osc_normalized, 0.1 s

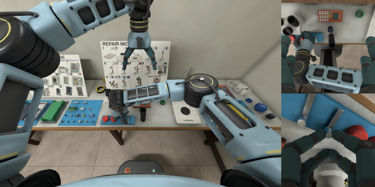R 409 126 843, 23 13 -97, -49 87 0, 6, tips 19 -10 131, 19 13 131, -19 5 130, -19 -6 130. L 495 5 1135, 0 0 -100, 0 -100 0, 112, tips 19 66 131, 19 -66 131, -19 -66 131, -19 66 131. Base. Head 0 50. Camera 132 0 1372, 64 0 -77, 0 -100 0

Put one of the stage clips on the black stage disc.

[0.000, -0.005, 0.106, 0.000, 0.001, 0.015, 1.00, 0.000, 0.000, 0.000, 0.000, 0.000, 0.000, 0.000, 0.000, 0.000, 0.000, 0.000, 0.000, 0.000, 0.000, 0.000, 0.000, 0.000, 0.000, -1.00, 0.000, 0.000, 0.000, 0.000, 0.000, 0.000, 0.000, 0.000, 0.000, 0.000, 0.000, 0.000, 0.000, 0.000, 0.000, 0.000, 0.000]
